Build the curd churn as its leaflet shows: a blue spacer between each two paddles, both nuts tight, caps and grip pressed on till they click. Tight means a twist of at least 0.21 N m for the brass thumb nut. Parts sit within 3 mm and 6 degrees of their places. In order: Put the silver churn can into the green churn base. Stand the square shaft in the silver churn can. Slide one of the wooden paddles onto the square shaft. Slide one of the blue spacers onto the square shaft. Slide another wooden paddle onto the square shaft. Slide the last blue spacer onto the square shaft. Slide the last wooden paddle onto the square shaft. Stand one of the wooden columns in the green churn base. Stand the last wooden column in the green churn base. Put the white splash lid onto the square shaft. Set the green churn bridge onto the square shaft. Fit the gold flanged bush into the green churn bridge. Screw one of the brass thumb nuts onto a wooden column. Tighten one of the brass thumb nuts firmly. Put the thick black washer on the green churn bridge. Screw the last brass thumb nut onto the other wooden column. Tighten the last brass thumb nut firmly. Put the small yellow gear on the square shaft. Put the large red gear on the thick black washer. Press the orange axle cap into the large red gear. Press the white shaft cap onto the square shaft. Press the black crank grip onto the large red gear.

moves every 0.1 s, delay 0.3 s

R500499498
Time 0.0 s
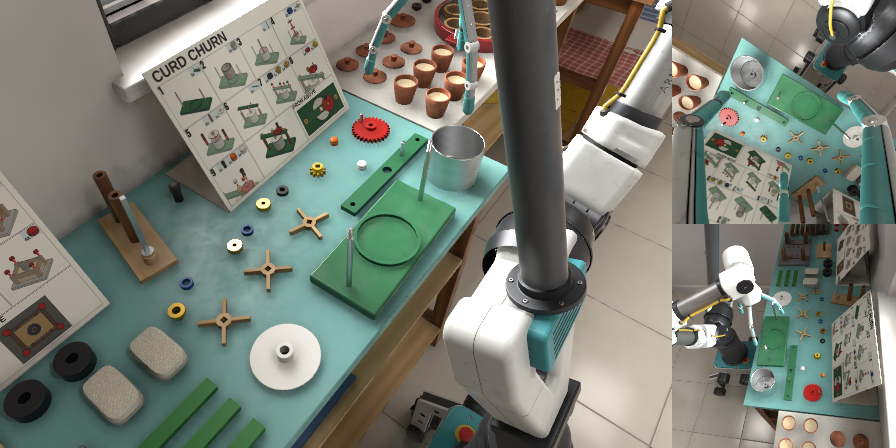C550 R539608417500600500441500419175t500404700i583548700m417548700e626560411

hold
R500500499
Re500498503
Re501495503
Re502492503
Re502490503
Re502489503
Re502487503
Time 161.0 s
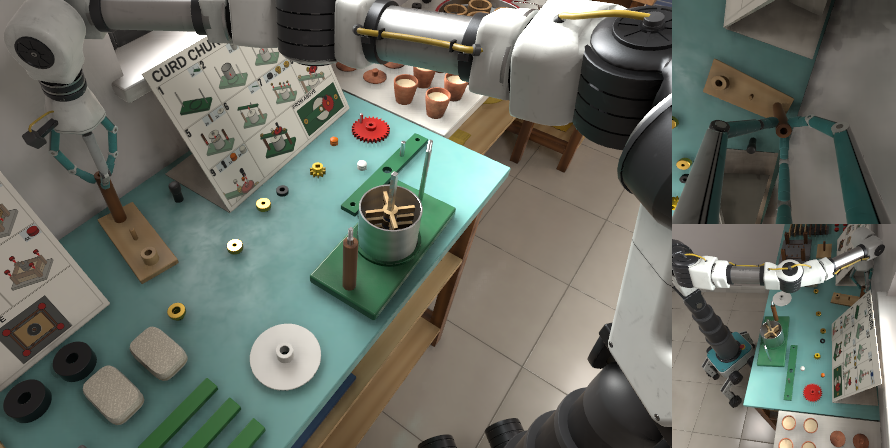C550 R397657411487599509440485579017t500484698i512506699m486508699e497581406

R510463500
R523469499
R538478498
R555488498
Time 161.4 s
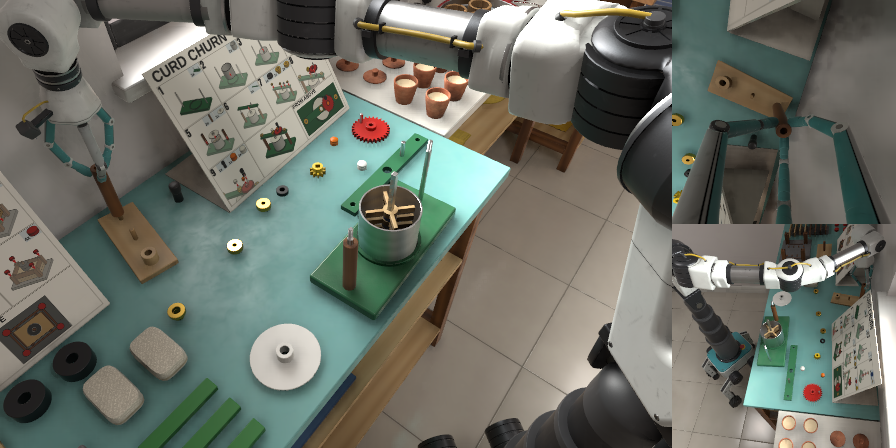C550 R397651411487599509440484579017t500484698i512506699m486508699e497579407

R567498498
R574505498i483493494m517489493
R576507497
R577508497
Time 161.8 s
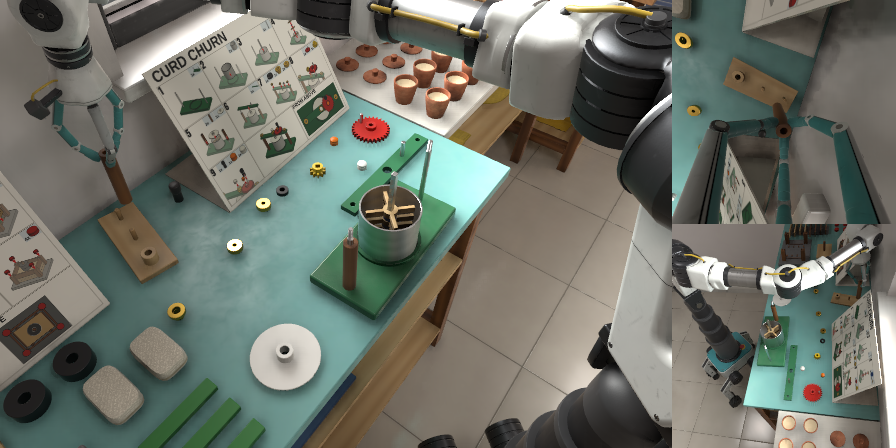C550 R406644411486599510441484579017t500484698i512506699m486508699e506577417

R575508497
R568508497
R557506497
R539504497
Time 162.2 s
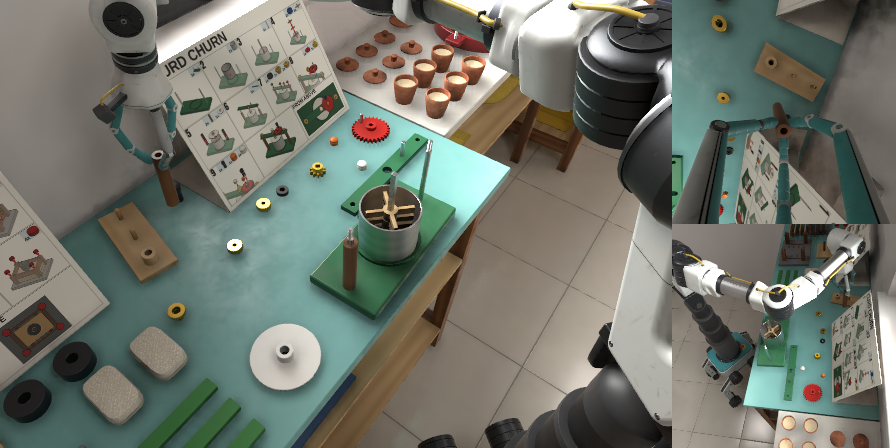C550 R432646411486598510441483579017t500484698i511506699m486508699e529575435

hold
hold
hold
R502499499500500499500i483494494m518491493
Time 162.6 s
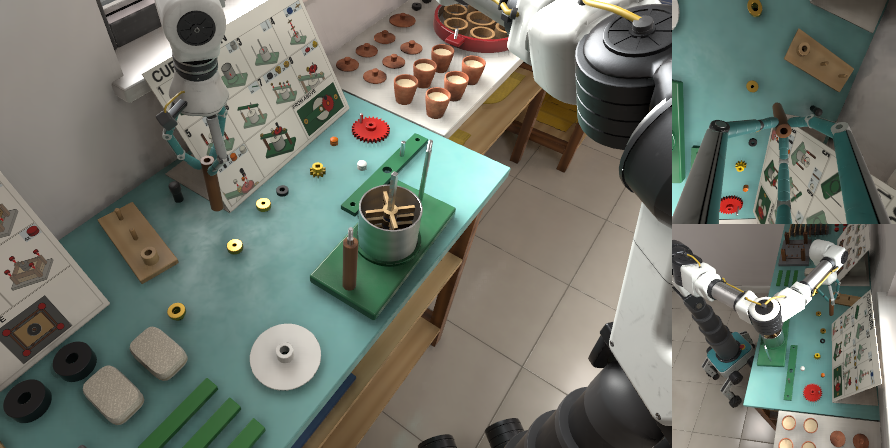C550 R449648410486598510441483579017t500484698i511506699m486508699e540572441

hold
hold
B500500499
B497497489
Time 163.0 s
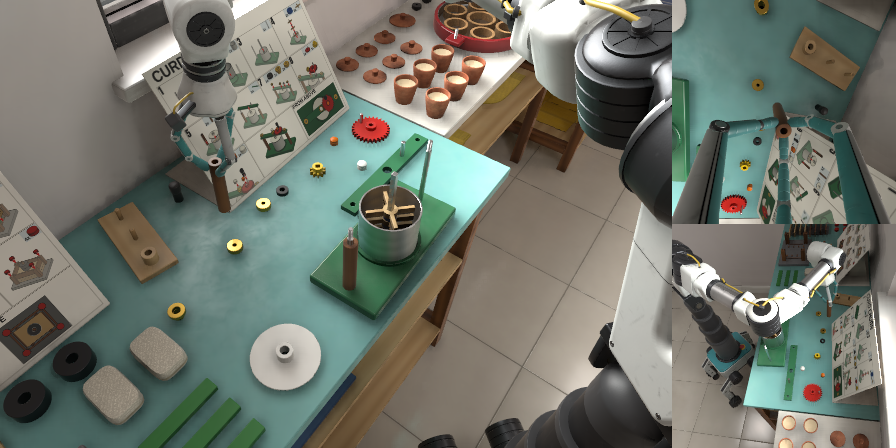C550 R450649410487599510440484579017t500484698i511507699m486508699e540572441

B491494472
B485490456
R504498503 B483488449
B484489452
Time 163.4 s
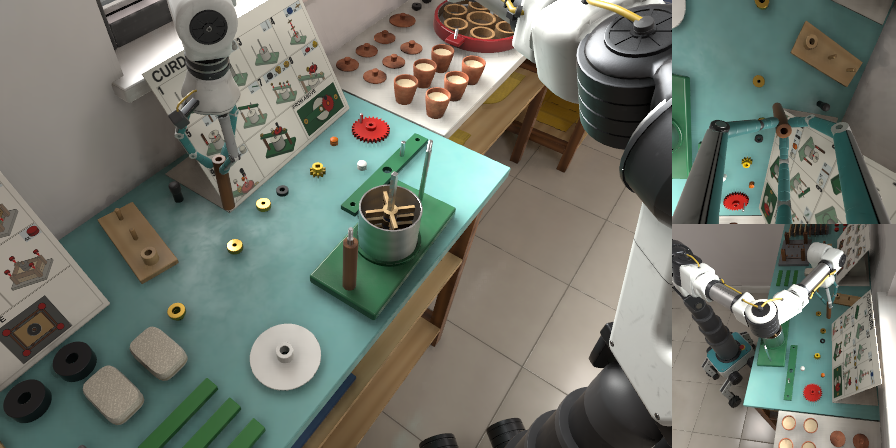C550 R453649413488599510442484580017t500484698i511507699m486508699e542572442

B488493465
B494497482
B497496485
B495492473
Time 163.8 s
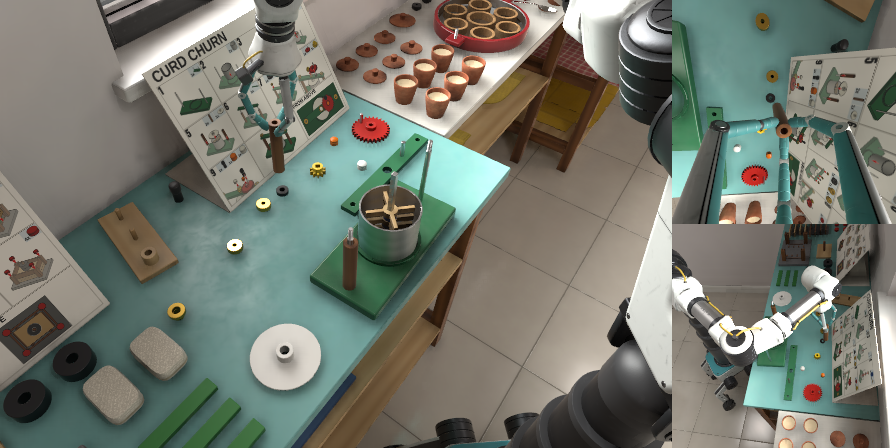C550 R476649439489599511454485587017t500484698i511507699m486508699e567572453

B492486457
Rt500510498 B490482449
B490482452
B492487464
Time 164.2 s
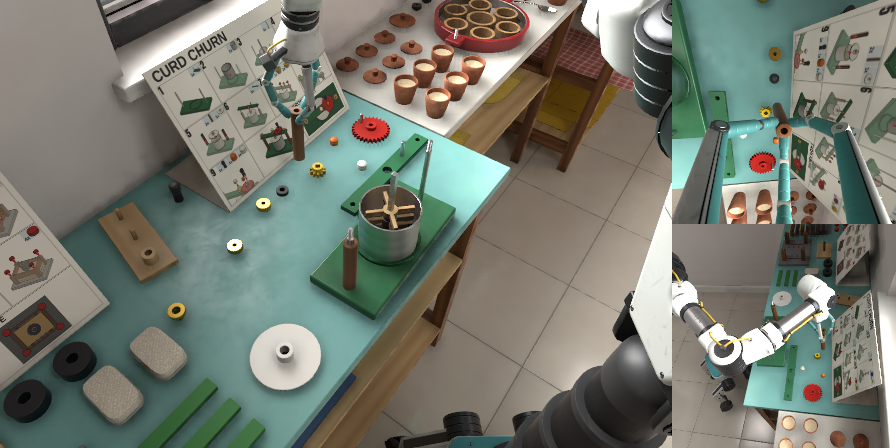C550 R486648448490599513460484590017t500484698i511507699m486508699e578572457

B496495482
hold
hold
hold
